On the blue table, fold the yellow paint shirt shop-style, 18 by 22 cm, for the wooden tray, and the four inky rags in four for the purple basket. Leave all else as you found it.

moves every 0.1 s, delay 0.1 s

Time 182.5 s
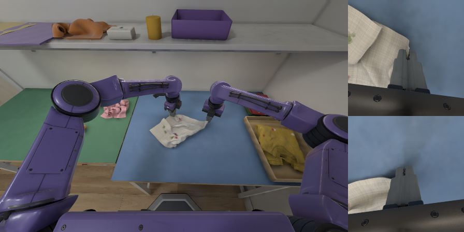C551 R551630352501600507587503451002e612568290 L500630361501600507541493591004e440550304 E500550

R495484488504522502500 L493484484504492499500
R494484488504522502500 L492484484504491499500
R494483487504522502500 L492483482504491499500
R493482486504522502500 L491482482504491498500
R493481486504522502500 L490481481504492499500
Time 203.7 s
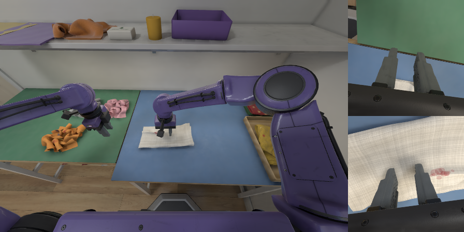C551 R492635331500600500400500497030e560540300 L425616322500600500499500600028e377547255 E500550

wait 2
R500501500
R500504500
R500506500
R500507500
R500507500
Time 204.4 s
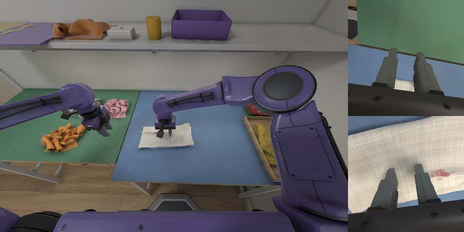C551 R492636331500600500400500498030e559541300 L425616322500600500499500600028e377546255 E500550

R500508499
R500507499
hold
hold
hold
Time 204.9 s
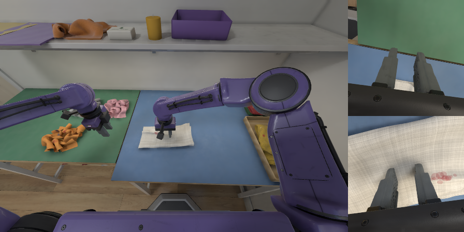C551 R492638331500600500400500497030e559541301 L425616322500600500499500600028e377546255 E500550

R500502500500500500490
R500502500500500500490
R500502500500500500490
R500502500500500500490
R500502500500500500491
